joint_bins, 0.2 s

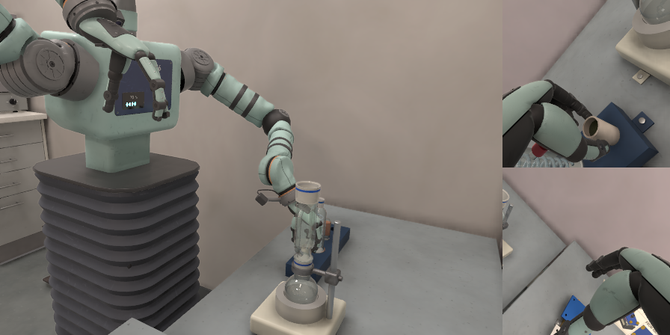R joints 16 136 -4 130 115 -46 60, 397 -318 444, 0 0 -100, 100 0 0, 81, tips 13 -10 103, 18 89 104, 3 90 105. L joints 51 40 -72 98 41 -79 103, 492 118 79, 0 0 -100, -100 0 0, 19, tips 13 -16 105, 13 -60 105, 5 -37 62. Torso joints 275. Base. Camera 774 -661 496, -48 84 -26, 87 50 2

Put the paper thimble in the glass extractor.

128 128 128 128 128 128 128 255 128 128 128 128 128 128 128 128 128 128 128 128 128 128 128 128 40 128 126 128 128 130 128 128 128 128 128 128 128 128
